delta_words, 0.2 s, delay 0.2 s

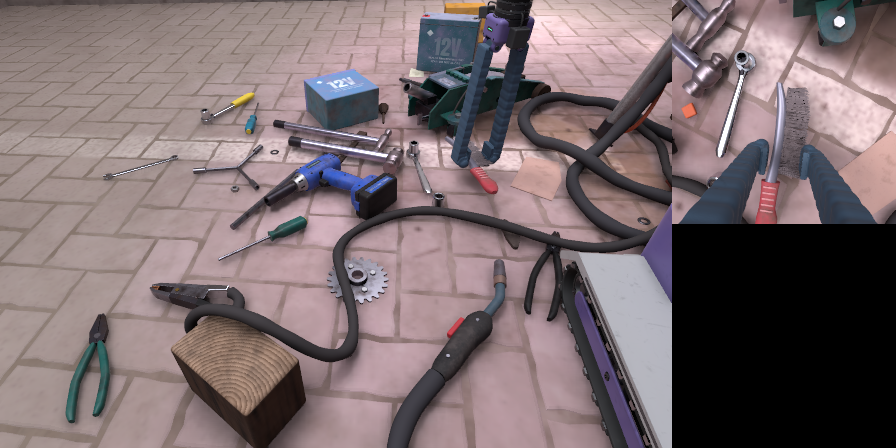R 312 549 880, -4 100 1, 97 4 22, 48. Camera 630, -3 65 76, 100 4 0

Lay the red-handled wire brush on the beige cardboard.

R right 101 up 6 away 6 tipnear 1 cw 12 close 5
